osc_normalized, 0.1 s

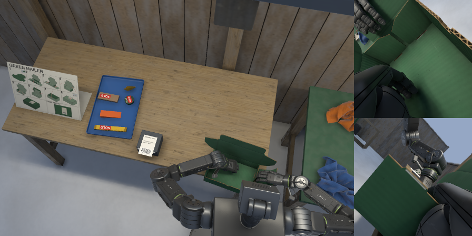R 355 -141 876, 11 43 -90, 18 88 44, 56, tips 13 3 104, 18 72 106, 3 72 105, -10 72 102, -23 74 91. L 422 32 818, 14 10 -99, 7 99 11, 40, tips 12 -14 105, 18 -65 105, 3 -68 106, -11 -66 102, -23 -67 92. Base. Camera -121 225 2594, 43 6 -90, 8 -100 -2

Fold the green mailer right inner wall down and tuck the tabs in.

[-0.001, -0.002, -0.002, 0.000, 0.000, 0.000, -0.01, 0.000, 0.006, 0.000, 0.000, 0.000, 0.000, 0.000, 0.000, 0.000, 0.000, 0.000, 0.000, 0.000, 0.000, 0.000, 0.000, 0.000, 0.000, 0.000, 0.000, 0.000, -0.41, 0.000, 0.000, 0.000, 0.000, 0.000, 0.000, 0.000, 0.000, 0.000, 0.000, 0.000, 0.000, 0.000, 0.000, 0.000, 0.000, 0.000, 0.000]
